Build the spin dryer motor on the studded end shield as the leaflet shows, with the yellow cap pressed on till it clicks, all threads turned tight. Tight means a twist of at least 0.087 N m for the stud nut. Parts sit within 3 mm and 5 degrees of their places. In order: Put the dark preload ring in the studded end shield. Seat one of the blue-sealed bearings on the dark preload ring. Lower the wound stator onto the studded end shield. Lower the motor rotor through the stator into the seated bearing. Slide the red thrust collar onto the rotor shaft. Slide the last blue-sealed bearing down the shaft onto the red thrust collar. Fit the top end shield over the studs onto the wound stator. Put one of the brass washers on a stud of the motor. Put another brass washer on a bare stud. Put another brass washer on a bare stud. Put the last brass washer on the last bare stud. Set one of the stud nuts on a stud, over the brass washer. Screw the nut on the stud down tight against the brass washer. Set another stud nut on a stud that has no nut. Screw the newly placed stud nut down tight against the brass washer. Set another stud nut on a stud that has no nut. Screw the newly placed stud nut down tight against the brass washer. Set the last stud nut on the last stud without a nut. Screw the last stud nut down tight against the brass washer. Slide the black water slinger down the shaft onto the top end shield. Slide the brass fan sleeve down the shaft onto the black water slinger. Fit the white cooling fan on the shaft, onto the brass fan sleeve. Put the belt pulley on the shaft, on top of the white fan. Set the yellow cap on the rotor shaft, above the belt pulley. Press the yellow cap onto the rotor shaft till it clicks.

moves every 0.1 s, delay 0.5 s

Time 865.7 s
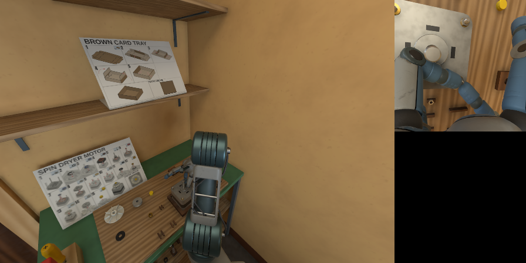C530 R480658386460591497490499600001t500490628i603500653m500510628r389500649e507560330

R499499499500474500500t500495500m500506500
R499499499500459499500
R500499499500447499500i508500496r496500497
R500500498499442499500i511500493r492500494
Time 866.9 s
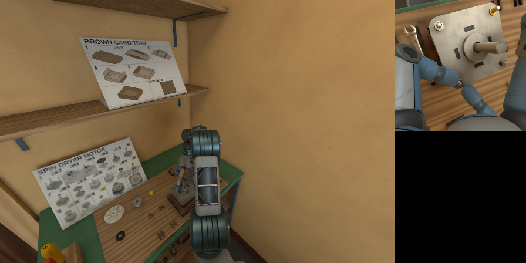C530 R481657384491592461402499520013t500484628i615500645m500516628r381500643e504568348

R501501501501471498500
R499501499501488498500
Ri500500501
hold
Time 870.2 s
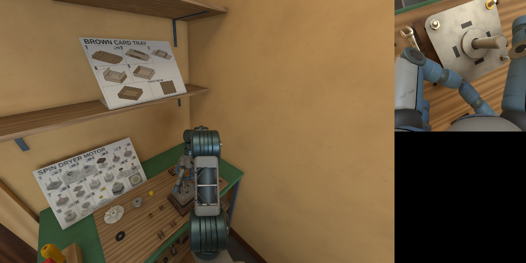C530 R481658385484591463408500538001t500490628i604500653m500510628r400500655e505569348

R499499500500536500500
R499499500500536500500
R500499500500536501500
R500499500500527501500
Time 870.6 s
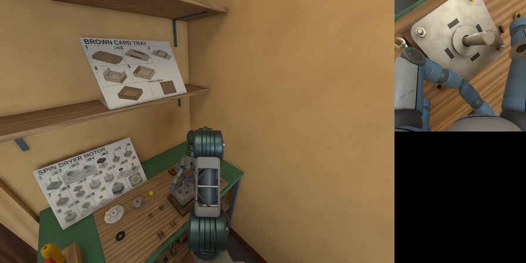C530 R481658385474592470423500564001t500490628i601500654m500510628r403500656e507566345

R500499500500512500500
hold
hold
Rt500511489m500484481
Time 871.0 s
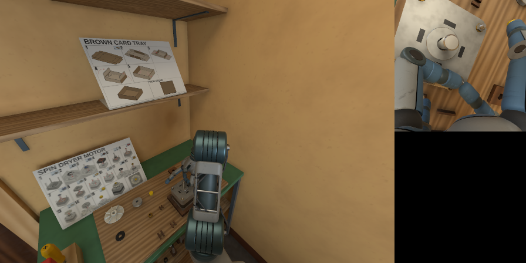C530 R480658386462592488469500595001t500490628i598500656m500510628r403500656e508561335

Rt500503497m500495495
Rt500499500m500501500
R499499500500498500500t500496500m500504500
R499499500500489500500t500494500m500506500
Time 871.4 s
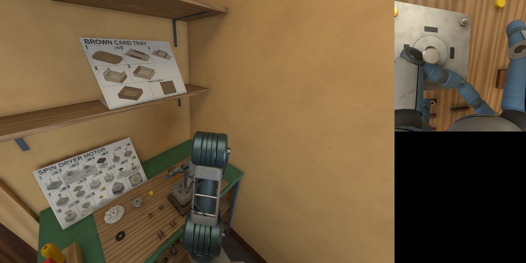C530 R480658386459591498493499600001t500490628i598500656m500510628r403500656e507560330

R500500499500476499500m500505500
R500500499500460499500t500498500i510500495r490500495
R499500499499448500500i515500491r482500490
R500501500499442500500i515500491r482500489
R502502501500445499500i514500490r485500489
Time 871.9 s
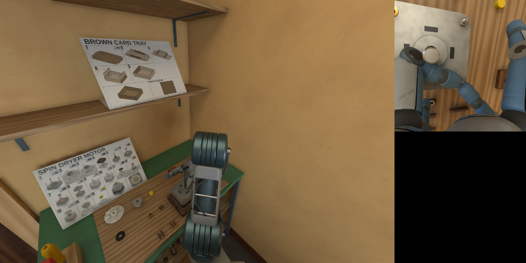C530 R480658386459591498492499600003t500489628i598500656m500511628r403500656e507560330

R501501500500466499500i513500490r489500491
Ri510500492r492500493
R500500500500499500500i507500494r495500496
Rr497500497
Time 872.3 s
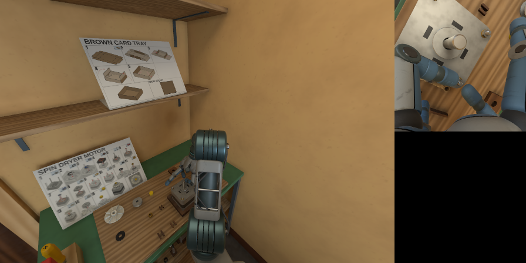C530 R480657385467592477440499580012t500484628i605500652m500516628r395500652e508564341

R500500500
Rt500505499m500494499r499500499
hold
R500500500500501500500t500505500
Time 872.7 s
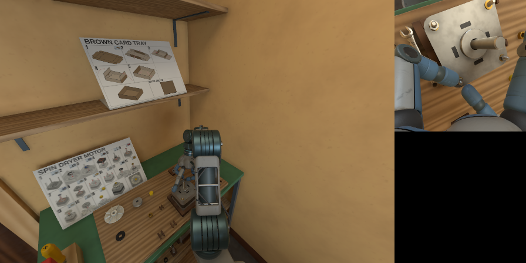C530 R481658385485592463408500539012t500484628i621500641m500516628r379500641e506568348

Rt500505500m500495500
Rt500505500m500498500
Rt500504496i497500502m500493494r502500502
Rt500508489i494500505m500485483r504500504
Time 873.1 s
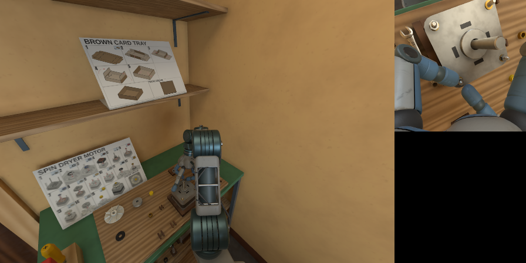C530 R481658385484592463408500539012t500484628i624500638m500516628r377500638e506568348

Rt500512483i493500506m500479473r506500505
R500500500t500513484i493500505r507500505
Rt500512487i493500505m500481479r507500505
Rt500510489i493500505m500484482r507500505
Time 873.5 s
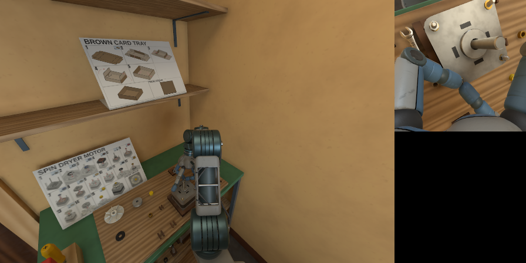C530 R481657385484592463408500540001t500490629i624500638m500511629r376500638e506568348

Rt500508492i493500505m500487487r507500505
Rt500507493i493500505m500489489r507500505
Ri493500504r507500505
Ri493500504r507500504
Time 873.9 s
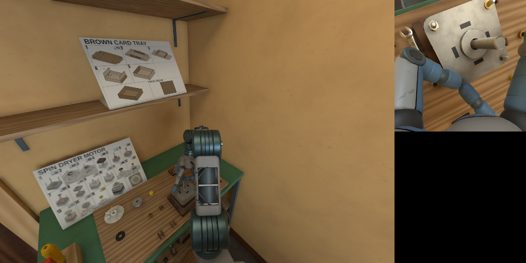C530 R481658385484592463408500540001t500490627i617500643m500510628r381500643e506568348

Ri492500504r507500504
Rr508500504
Ri495500503
Ri496500502r505500503
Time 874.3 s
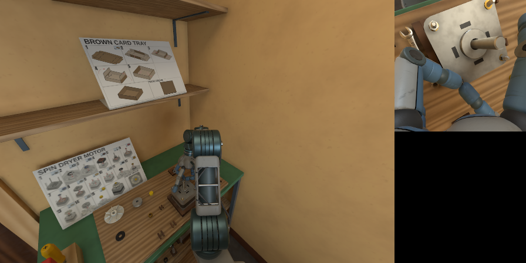C530 R481658385484592463408500540001t500490627i609500649m500510628r389500648e506568348

hold
hold
hold
hold
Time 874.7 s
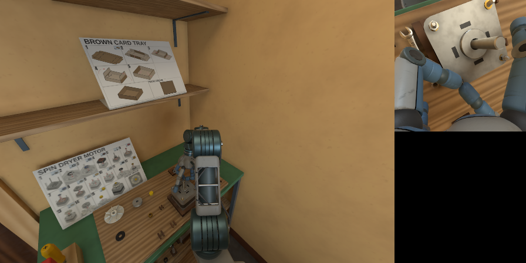C530 R481658385484592463408500540001t500490627i601500654m500510628r397500653e506568348

hold
R500499500500506500500
R500499500500513500500
R500500500500518500500
R500500500500521500500
R500500500500522500500
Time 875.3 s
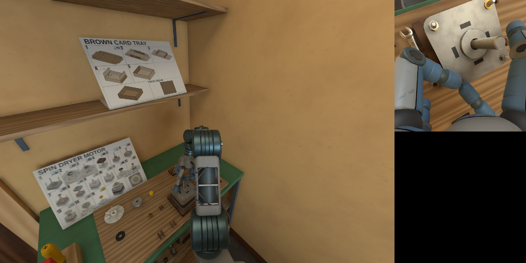C530 R481658385484592463408500540001t500490627i597500656m500510628r402500656e506568348

R500500500500522500500m500487487
R500500500500522500500
R500500500500522500500
R501500500499522500500t500507495m500485484
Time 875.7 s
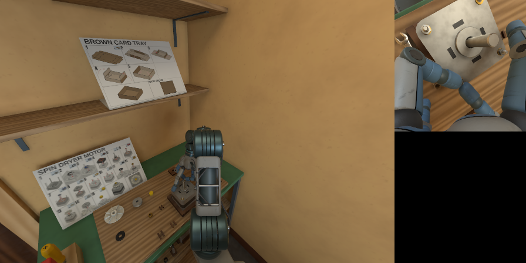C530 R481658385478592467416500554001t500490627i597500656m500511628r402500656e507567347

R501500500499522500500t500508493m500483480
R500500500500522500500t500509492m500481477
R500500500500522500500t500510491m500481476
R500501500500521500500t500511489m500481476
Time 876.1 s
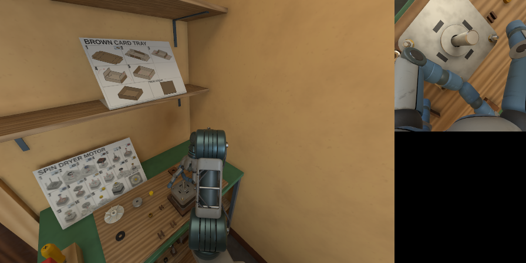C530 R481658386469592475435500576000t500491626i597500656m500510628r402500656e509564342

R499501500500520500500t500512488
R499501500500513500500
hold
hold
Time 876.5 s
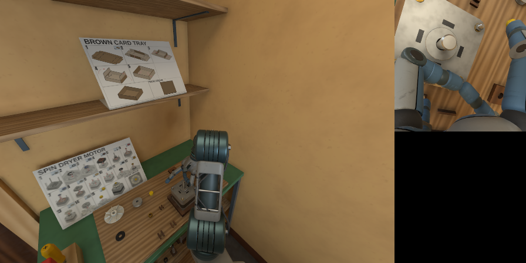C530 R480657386462592487468500595000t500491626i597500656m500509627r402500656e509561336

R500500500500500500500
hold
hold
hold
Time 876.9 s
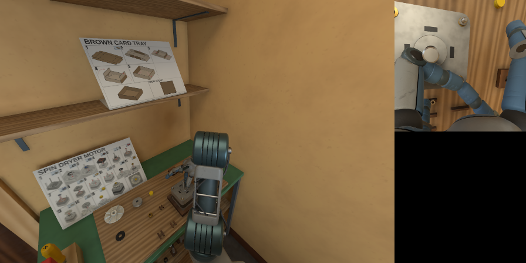C530 R481657387460591498495499600000t500491626i597500656m500508626r402500656e508559330

R499501500500499500500t500510490m500484481
Rt500505496m500492493
R499501500500499500500t500499500m500501500
Rt500497500m500503500
Rt500495500m500505500
Rt500493501i511500494m500507501r489500494
Rt500496501i518500490m500506501r484500490
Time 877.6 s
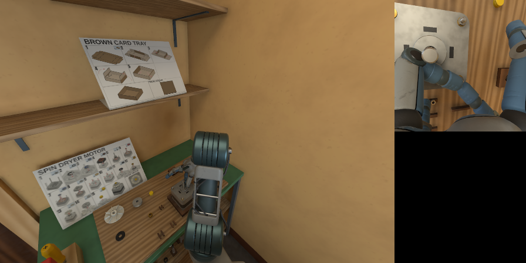C530 R481657387459591498495500600000t500491626i597500656m500508626r402500656e508559330

R500500500t500498501i516500491r483500489
R500500500500499500500i516500489r484500489
R500500499500491500500i512500491r488500491
R500499499500480500500
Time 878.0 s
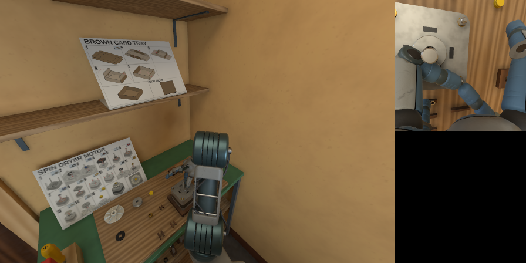C530 R480658386459591498495500600004t500488626i597500655m500511626r402500656e508559330

R499499500500467500500i505500496r496500496
R499500500500456500500i502500498
R500501500500450500500i501500499
R501501500500453499500r499500499
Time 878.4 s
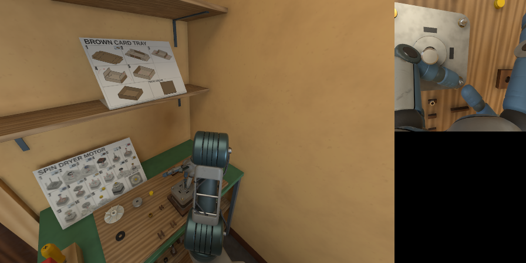C530 R480658386460591497492500600012t500485627i617500644m500516627r383500644e508559330

R501501500499471499500
hold
hold
hold
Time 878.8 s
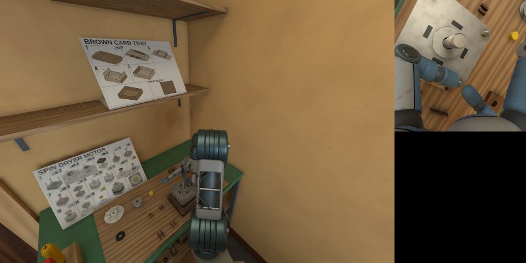C530 R480657385467592477441499581012t500485627i623500639m500516627r377500639e509563339

Rt500505501m500495501
hold
Rt500505500
Rt500505500m500495500
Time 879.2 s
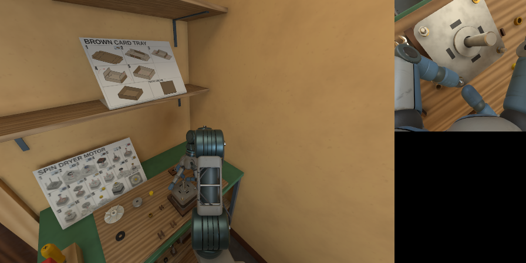C530 R481658385478591466417500555012t500485627i624500639m500516627r376500638e508567347

Rt500505500m500495500
Rt500502497m500496496
Rt500507491i498500502m500488487r503500502
Rt500511484i494500505m500481476r506500505
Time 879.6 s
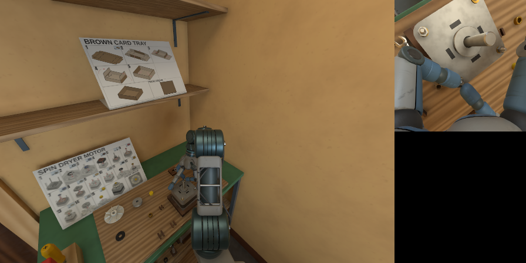C530 R481658385478591466417500556004t500489628i624500639m500512628r376500638e508567347

Rt500514483i493500506m500479473r507500506
Ri493500506m500480474r507500505
R500499500t500515484i493500505m500479474r507500505
Ri493500505r507500505
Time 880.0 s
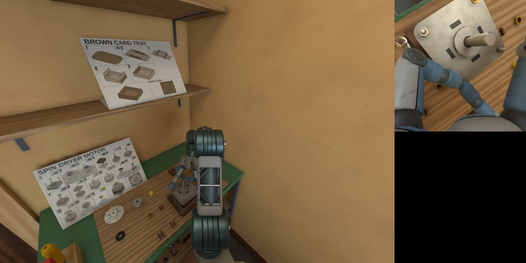C530 R481657385478592466417500556001t500490629i624500639m500511629r376500638e508567347

Ri493500505r507500505
Ri493500505r507500505
Ri493500505r507500504
Ri495500503r507500504
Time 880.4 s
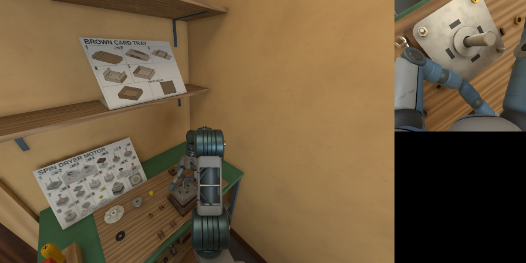C530 R481658385478591466417500556001t500490628i617500645m500510628r384500645e508567347

Ri499500500r507500504
R500499500501505500500i502500499r507500504
R500499500501511500500i499500500r506500503
R500499500500517500500i497500502
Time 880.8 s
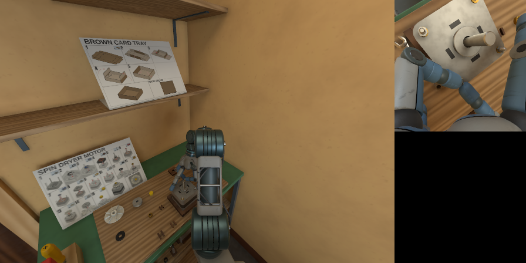C530 R481658385478591466417500556001t500490628i610500650m500510628r391500650e508567347

R500499500500521500500i499500501m500479473
R500499500500522500500i498500501
R500499500500522500500i500500499
R500499500500522500500i502500499
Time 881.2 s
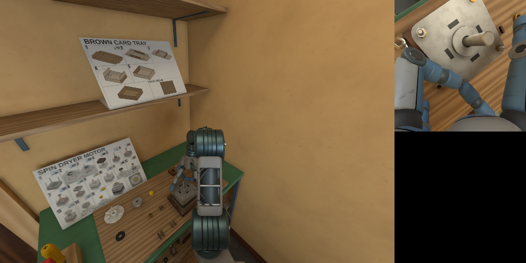C530 R481658385477592467419500558001t500490628i606500652m500510628r399500654e508567346

R500499500500521500500i499500500
R500499500499516500500i496500502
R500499500499510500500i499500501
R500499500500508500500i497500501
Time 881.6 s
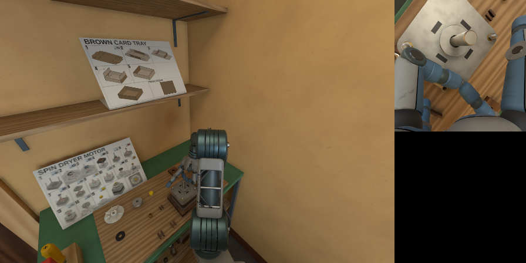C530 R481658386467592477442500581001t500490628i604500653m500511628r403500656e509564342

R500499500500508500500
R500500500500497500500i501500499
Ri498500501m500478472
Rt500514484i496500502
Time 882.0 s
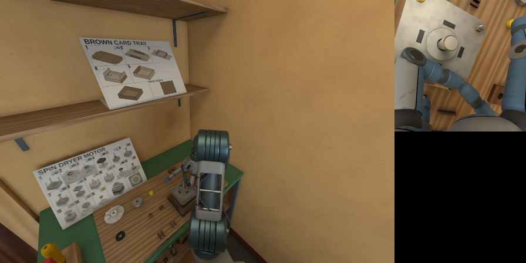C530 R480658386462591486465500594001t500490628i602500654m500511629r403500656e510562337

Ri496500502
hold
Rt500509492i501500500m500486486
Rt500501499m500499499
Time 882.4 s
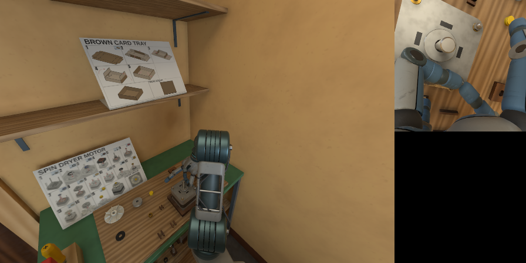C530 R480658386461591487467499594001t500490628i602500654m500511629r403500656e510561336

Rt500498500i501500499m500502500
Rt500496500m500504500
Rt500494500i506500496m500506500r494500497
Ri515500491m500504499r485500491
Ri515500491r482500489
Ri514500490m500500499r483500489
Ri512500491r486500490
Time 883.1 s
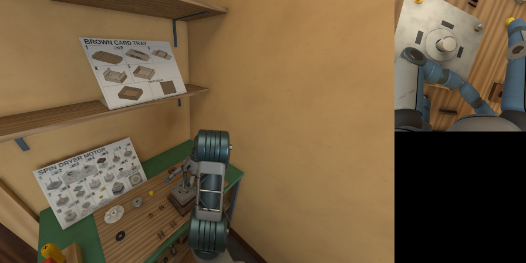C530 R481658386461591487467499594002t500490628i600500655m500511629r403500656e510561336

R500500500499496500500i509500492r491500493
R500499500499488500500i507500495r494500495
R500500500499486500500r497500497
R500500500500492500500
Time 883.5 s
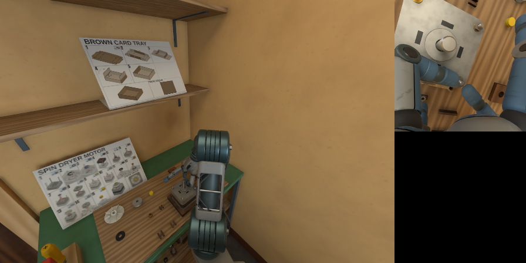C530 R481658386462591487467499594012t500484628i610500649m500516628r391500650e510561336

hold
hold
hold
Rt500505500m500495500
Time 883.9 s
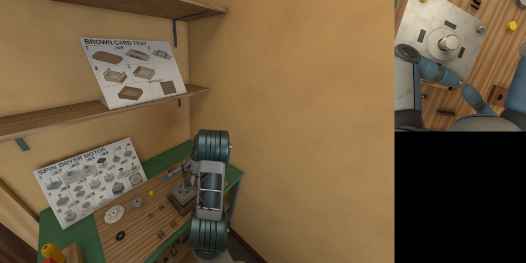C530 R481657386463591483459500591012t500484628i622500640m500516628r378500640e510562338

hold
Rt500505500m500495500
Rt500505500m500495500
Rt500505500m500495500
Rt500502498m500496497
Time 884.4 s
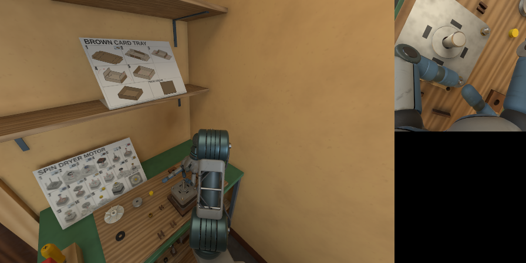C530 R481657386464591481453500588012t500484628i624500638m500516628r377500639e510563339

Rt500507491i497500502m500488487r502500502
Rt500512484i494500505m500481476r505500505
Rt500514483i493500506m500479473r507500506
Ri493500505r507500506
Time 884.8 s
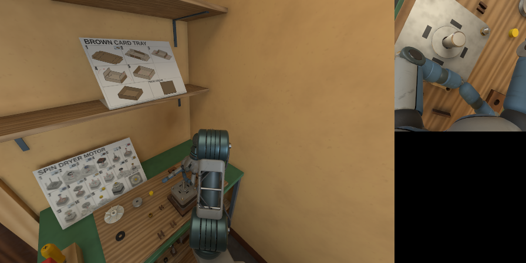C530 R481657386464591481453500588002t500490628i624500638m500511628r376500639e510563340

Rt500515483i493500505r507500506
Ri493500505r507500505
Ri493500505r506500504
Ri493500505r504500503
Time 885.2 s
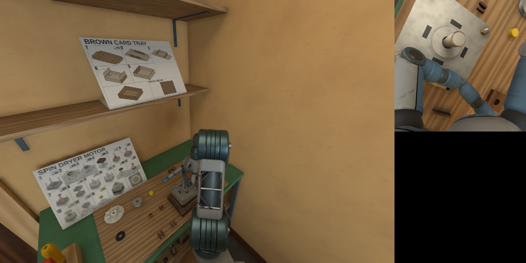C530 R481657386464591481453500588001t500490628i621500640m500510628r378500640e510563339

Ri493500504r506500504
Ri493500504r506500504
R500500500500501500500i493500504r502500501
R500500500500506500500i492500504r501500500
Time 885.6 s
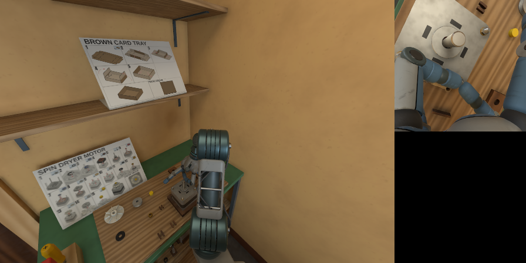C530 R481657386464591481453500588001t500490628i613500647m500510628r386500647e510563340

R500500500500512500500
R500500500500517500500r503500502
R500500500500520499500r505500503
R500500500500522499500
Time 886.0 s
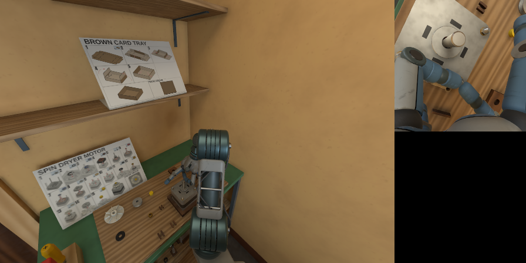C530 R481657386464591481453500588001t500490628i606500651m500510628r392500651e510563340

R499500500500521500500t500514484m500478472r502500501
R500500499500513500500t500512488r501500500
hold
Rt500512489m500478470r502500501
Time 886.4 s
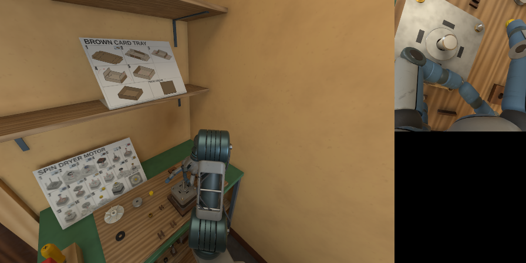C530 R481657386461591487468500595001t500490628i598500656m500510629r394500652e510561336

Rr503500501
Rt500509492m500482478
Rt500503497m500493493r500500499
R499501500499500500500t500499500m500501500r498500499
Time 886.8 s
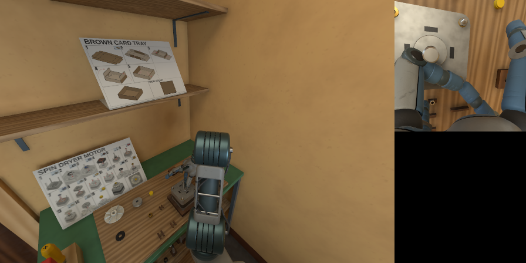C530 R480657386459591498494499600000t500492626i597500656m500510629r398500654e508559330

Rt500497500m500503500
Rt500494500m500506500
R500500500t500493501i513500493m500507499r490500494
Rt500494502i518500489m500504499r486500491
Rt500497502i520500488m500501499r486500491
R500500500i516500489m500499499r488500492
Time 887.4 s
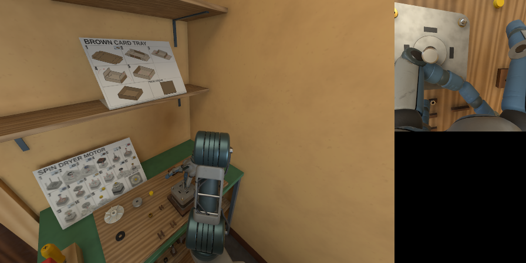C530 R480657386459591498495500600000t500492626i597500656m500511629r400500654e508559330

R500498500500500499500i510500492r491500494
R500488500500500496500i506500495r492500493
R499476500501500492500
R500465500501501489500i502500498
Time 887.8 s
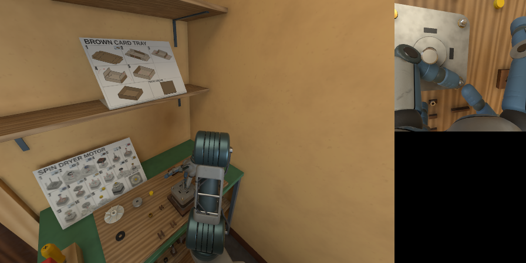C530 R480657386459591497495500600013t500485626i606500651m500517629r392500650e508559330

R504462501500501488500
R518475506499501492500t500501500r499500499
R533493511498502497500
R539512512497503497500
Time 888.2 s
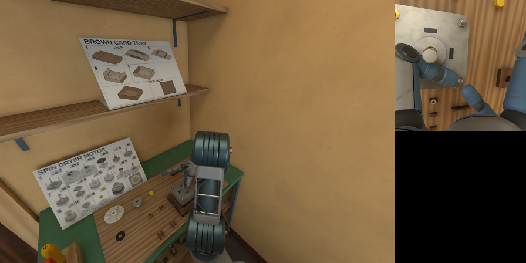C530 R480655386462592497495501600013t500483628i622500640m500516628r379500641e508559328

R536525511497503494500
R526534508498502490500
R519540506498502487500
R511540503498503487500
